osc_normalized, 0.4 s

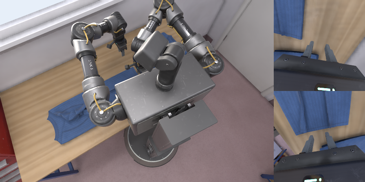R 322 -33 112, 0 0 -100, 100 10 0, 40. L 548 11 114, 0 0 -100, 100 10 0, 39. Base. Camera -152 202 1021, 38 -16 -91, -43 -90 -2

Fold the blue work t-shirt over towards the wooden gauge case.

[0.000, 0.000, 0.000, 0.000, 0.000, 0.000, 0.28, 0.037, -0.084, -0.001, 0.000, 0.000, 0.000, 0.30, 0.000, 0.000, 0.000]
